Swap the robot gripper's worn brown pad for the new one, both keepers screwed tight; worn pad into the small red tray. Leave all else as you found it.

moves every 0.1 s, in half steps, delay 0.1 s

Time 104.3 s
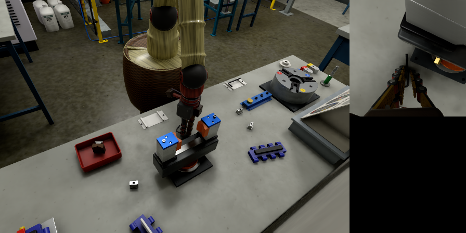C547 R524670384501600500449500414014e508518447

hold
R499500502
R499504502
R499506502
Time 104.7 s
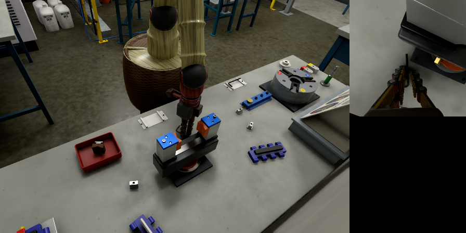C547 R524670384501600500449500414014e508518446

R499506502
R499506502
R501496503
hold
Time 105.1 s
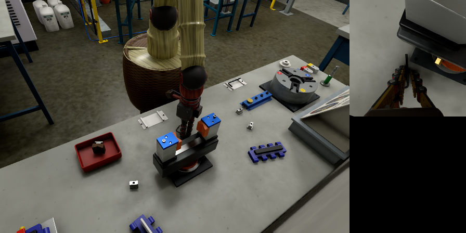C547 R524671384500600500449500414014e509518446

hold
R498498504
hold
hold
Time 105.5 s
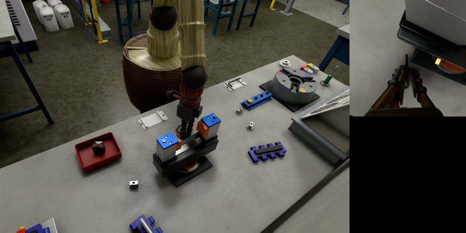C547 R524671384501600500449500414014e509518446

hold
R499502502500500500486
hold
hold
hold
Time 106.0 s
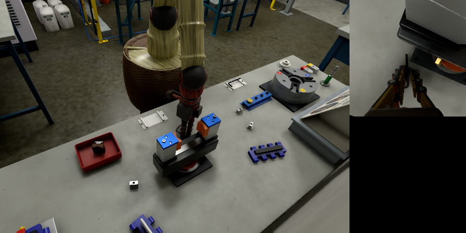C547 R524671384500600500449500414014e509518446

hold
hold
hold
hold
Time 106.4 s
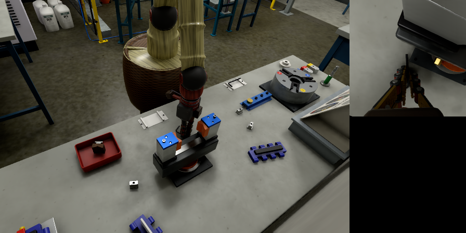C547 R524671384500600500449500414005e509519445

hold
hold
hold
hold
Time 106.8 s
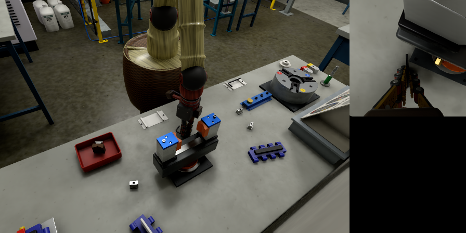C547 R524671384500600500449500414005e509519445

R500484504
R500470504
R496456505498496499500
R487456510500488500500
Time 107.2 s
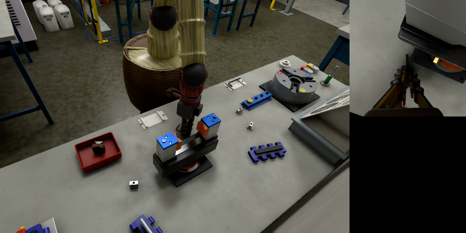C547 R524668384501600500450500414005e508517447

R471468516500472500500
R455482522500456500500
R445492526500446500500
R444494528499444502500
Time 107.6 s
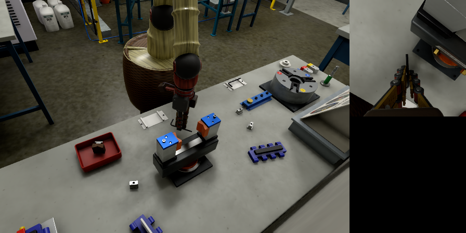C547 R518663387501600500471500404005e505513453

R443496529499444502500
R445498530499444502500
R444496528499444502500
R446498528499444502500
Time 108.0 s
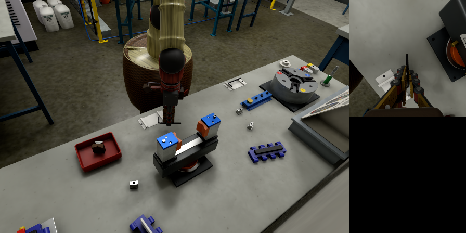C547 R505663393501600500515499401005e499511458

R444496528500446500500
R446498528502448501500
R458506521499458502500
R471516516499470502500
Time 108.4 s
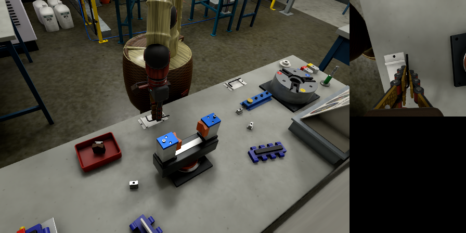C547 R494663398501600500548499412005e494510460

R487516510
R496504505499494502500
hold
R500496504500500500500
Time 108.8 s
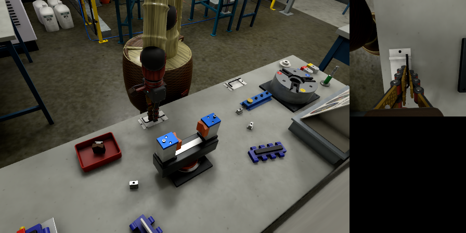C547 R492666399500600500555500416005e494511459

hold
hold
R498498499
R497502501
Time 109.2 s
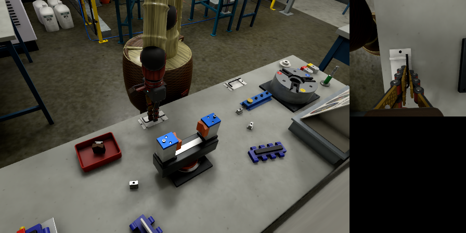C547 R492666399501600500554500416005e494511459

R497506501
R499508502
R499506502
R501506503
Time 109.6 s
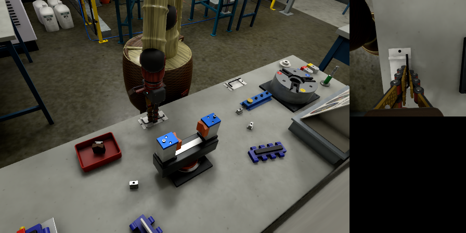C547 R492668398501600500554500416005e493512457

R500506504
R501508503
R499496502
hold
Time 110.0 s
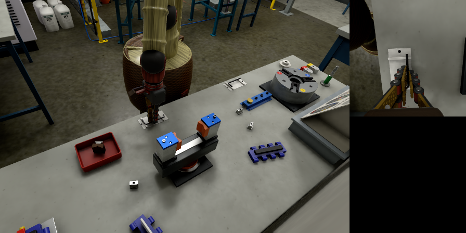C547 R492668399501600500554500416005e493512457

R499496502
hold
hold
hold
R499496502500500500512
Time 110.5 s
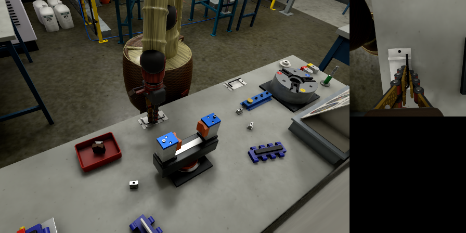C547 R492668399501600500554500416005e493512457

hold
hold
hold
hold
hold
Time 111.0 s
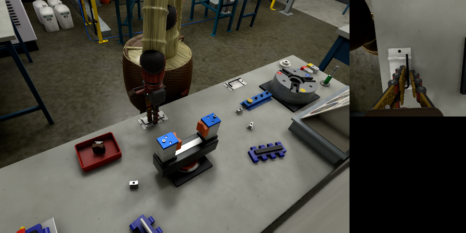C547 R492668398501600500554500416016e493512457

R501494503
R502480501505500504500
R504466500510500507500
R507462494518500513500
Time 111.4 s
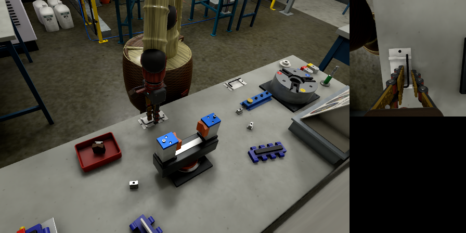C547 R492665398498600503554504416018e494511457

R510466493526500516500
R509474491524500515500
R507482494517500512500
R502490501508500506500
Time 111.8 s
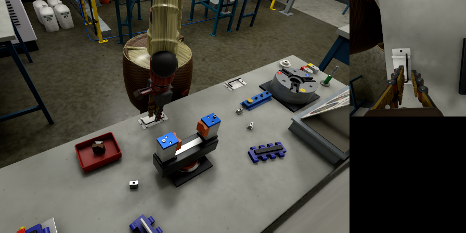C547 R494660396489598518553521418018e498513452

hold
hold
hold
R499498502
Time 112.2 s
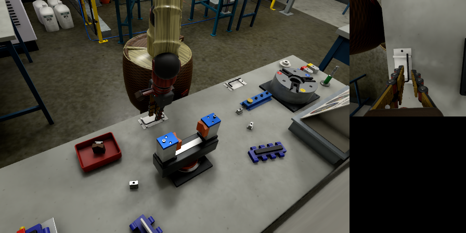C547 R494660396488597519553523418018e498513451

R498508504
R497520507
R494534508
R494538508
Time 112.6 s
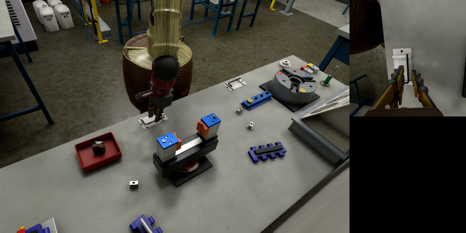C547 R494663397488597519553523418018e498514450

R494532508
R497522507
hold
R499502506
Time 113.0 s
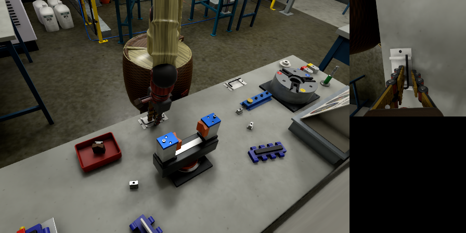C547 R493669398488597520553523418018e498517446

hold
R499498502500500500482
R499496502
hold
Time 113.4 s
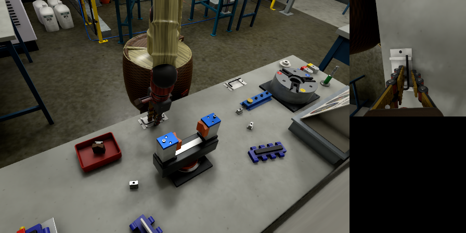C547 R493670398488597519553523418018e498517446

hold
hold
hold
hold
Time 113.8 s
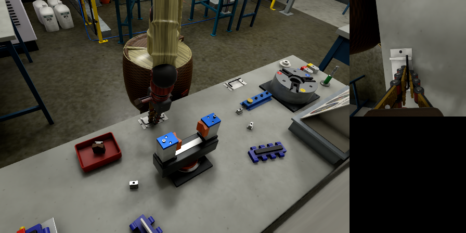C547 R493670398488597519553523418005e498517446

hold
hold
hold
hold
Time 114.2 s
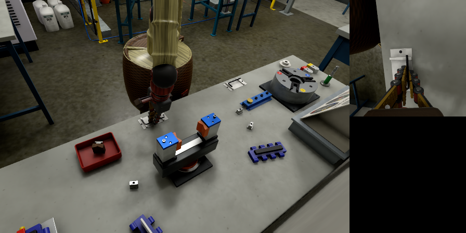C547 R493670398488597519553523418004e498517446

hold
R499478502497502501500
R502456501492504503500
R508428497485508504500
R518412493479514508500
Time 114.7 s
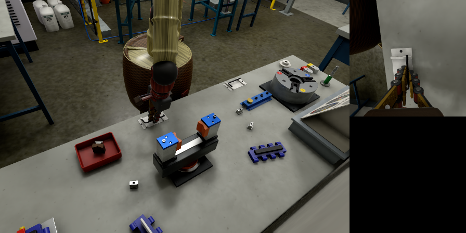C547 R493664398487598516551521416004e498512453

R538402480469522510500
R555402470460528511500
R566402464455530508500
R569402463452530505500
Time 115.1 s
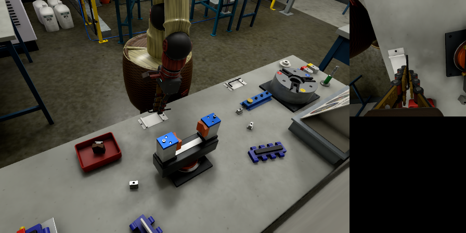C547 R502645393481598495535502407004e501504473

R568402460450530504500
R568402460449530501500
R573406460448530499500
R575410459447530496500
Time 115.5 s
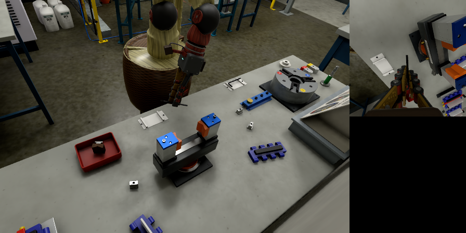C547 R514628386475592470518474405004e502502485

R583422456446528493500
R593434449443528490500
R599452446440526488500
R601466445440522486500
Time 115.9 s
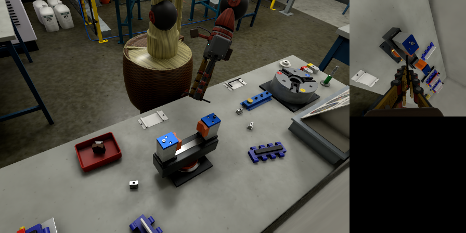C547 R534611375468574440496436423004e506505488

R595484448445518486500
R583498456451514487500
R552518471467508490500
R523530488485502495500
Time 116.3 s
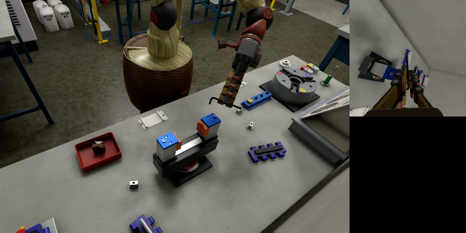C547 R553608365464551422482414452004e518513480

R499524497
hold
hold
hold
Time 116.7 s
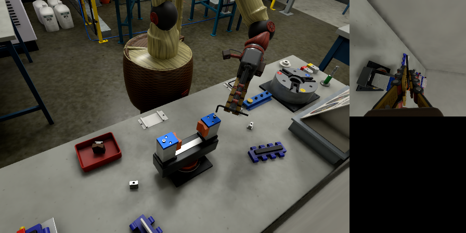C547 R554612364465549420481413455004e519515478

hold
hold
hold
R496498500
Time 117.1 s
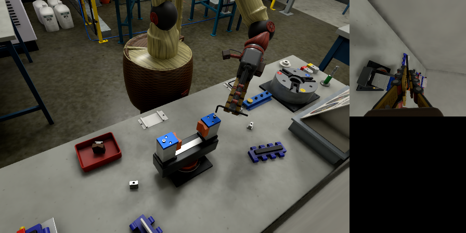C547 R554612364465549420481413455004e519515478

hold
hold
R497498501
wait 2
R497498501498502499500
R498504499
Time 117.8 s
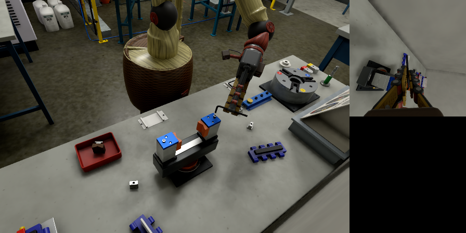C547 R554613364465549420481413455004e519515478

R498508499501504498500
R499510497501504498500
R498506499501504498500
R497504501
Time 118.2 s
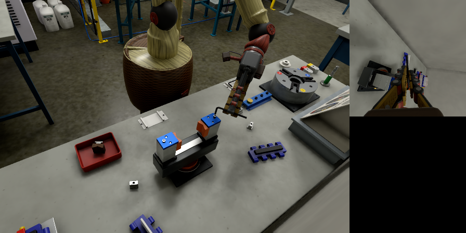C547 R554614363463549421479413455004e520516477

R497500501
R497500501
hold
hold
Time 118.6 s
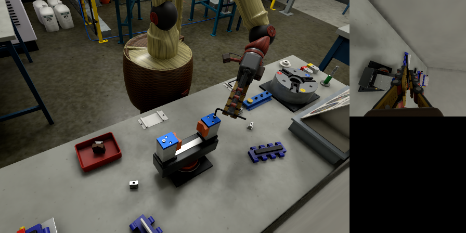C547 R554615363463549422478413456004e521517476

R497502501
hold
R497504501
R497498501
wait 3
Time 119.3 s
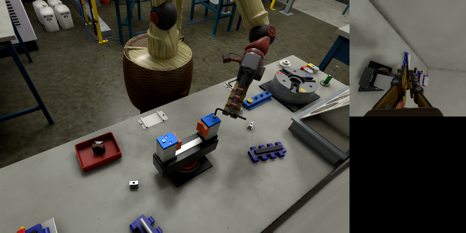C547 R554615363463549422479413455004e521517476

hold
R497498501500500500500
R497496501
R497492501
R497490501
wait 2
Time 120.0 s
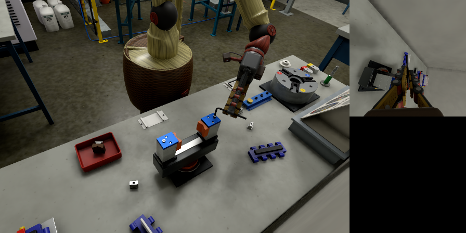C547 R554615364463550422478413455004e521516476

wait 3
R499496502
hold
hold
R498496499
hold
hold
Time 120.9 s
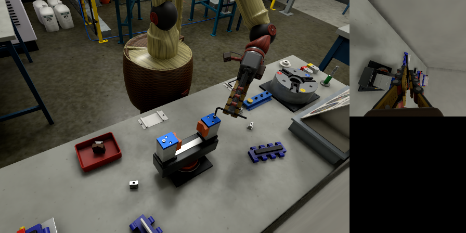C547 R554614363463550422478413455004e521516476

hold
R497498501501500498500
R497500501503500497500
R497502501
R497502501
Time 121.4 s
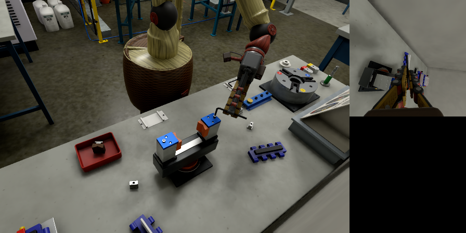C547 R554615363463551422478414455004e521516476

hold
R497500501
hold
R497500501
hold
R497502501
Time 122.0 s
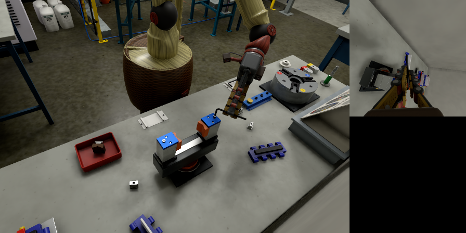C547 R554615363463551422478414454004e521516476

hold
R497504501
R497498501
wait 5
R497494501
R497490501
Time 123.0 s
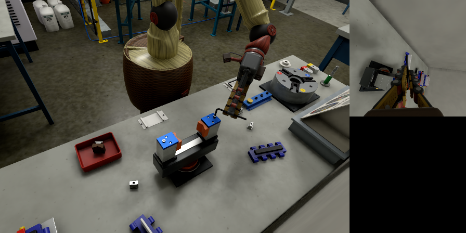C547 R554615363463551422478414454004e521516476

hold
R497492501
hold
hold
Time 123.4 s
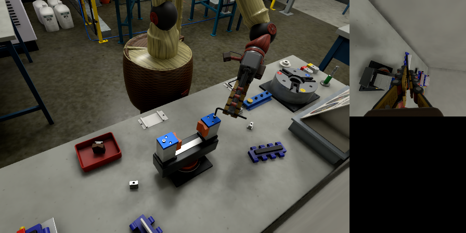C547 R554614363463551422477414454004e520516476

hold
R497498501496498500500
R497500501490496502500
R497502501490494502500
R500502500
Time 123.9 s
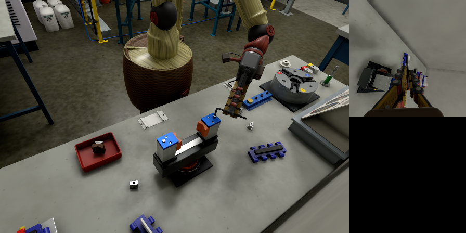C547 R554615363464548420479412457004e520516477

R500502500
R497502501
R497500501
R497502501
hold
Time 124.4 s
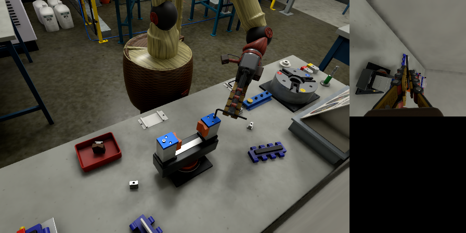C547 R554615363465546419480411458004e520517477

R497504501
hold
R497498501500500500500
hold
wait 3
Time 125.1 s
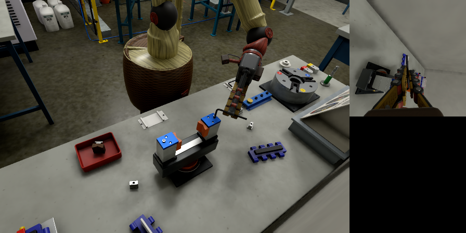C547 R554615363465546419480411458004e521517477

hold
R497494501
R497492501
R497490501
R497494501
hold
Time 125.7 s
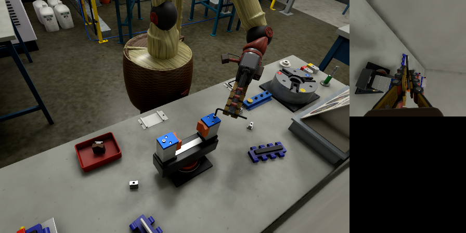C547 R554615363465546419480411458004e520517477

hold
R497498501503502499500
R498498504506504496500
R498500504508502497500
R498500504505502498500
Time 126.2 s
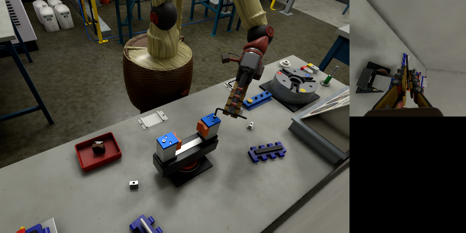C547 R554615363464549421478413456004e520516477

R497500501
hold
R497500501
hold
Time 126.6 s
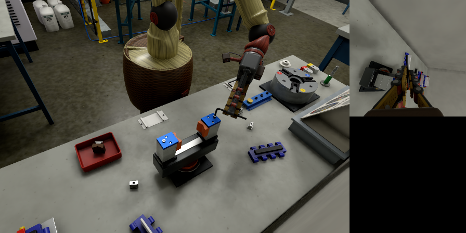C547 R554615364464550422478414455004e521516476

R497502501
hold
hold
R497498501
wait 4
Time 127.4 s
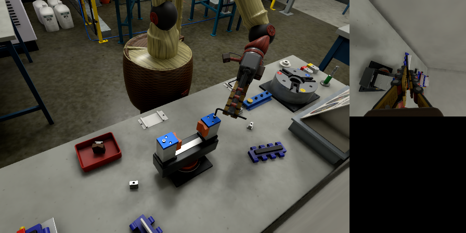C547 R554615364464550422478414455004e521516476

hold
R497494501
R497490501
R497488501
R497492501
hold
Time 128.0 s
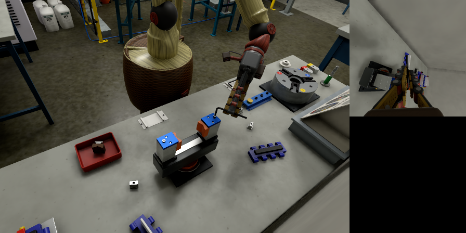C547 R554614364464550422478414455004e520516477

hold
hold
R498500499
hold
R498500499
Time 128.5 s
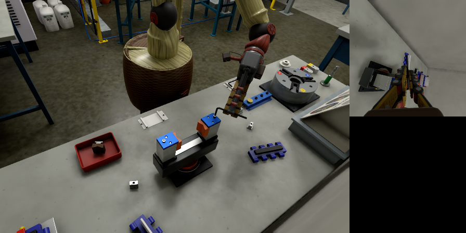C547 R554615363464550422478414455004e520516477

R498498499
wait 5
R497498501
hold
R497500501
hold
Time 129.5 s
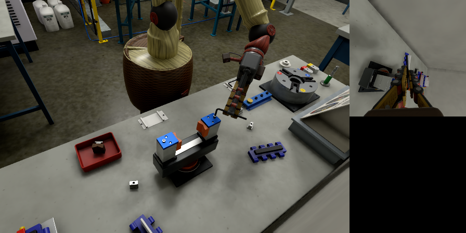C547 R554615363464550422478414455004e520516476

hold
R497498501
R497500501
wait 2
R497502501
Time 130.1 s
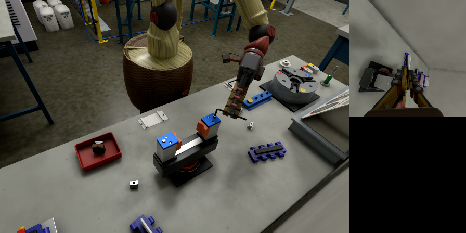C547 R554616363464550422478414455004e521516476

hold
R498500499
R498500499
hold
